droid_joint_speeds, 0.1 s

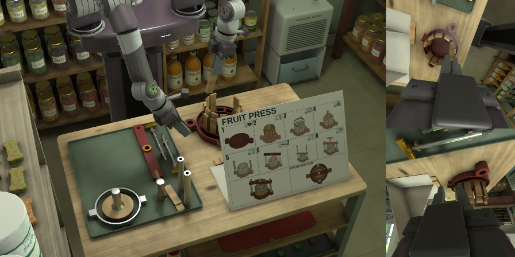R joints -14 40 37 75 66 33 45, 483 35 993, 6 53 -84, -100 0 -7, 32. L joints 7 15 15 120 21 34 -109, 376 181 1123, 0 -20 -98, -100 -9 2, 7. Torso joints 860. Base. Camera 1648 -334 2173, -68 23 -69, 32 95 1

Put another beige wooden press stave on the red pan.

[-0.46, 0.78, -0.83, -0.32, -1.15, -0.30, 1.50, 0.66, 0.06, -0.13, 0.07, 0.16, -0.81, -0.26, -0.40, 1.00, 0.000, 0.000, 0.000, 0.00]
